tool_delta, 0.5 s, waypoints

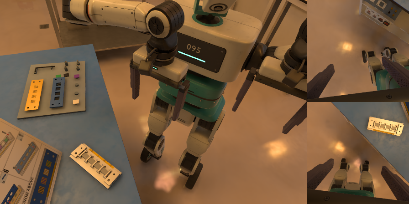R 38 453 403, 0 100 0, -84 0 55, 128. L 329 430 356, 0 100 0, -86 0 51, 128. Base. Camera 745, 5 74 67, 100 -7 0

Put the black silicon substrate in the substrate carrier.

R481598536500500572450 L500501500 B500500500
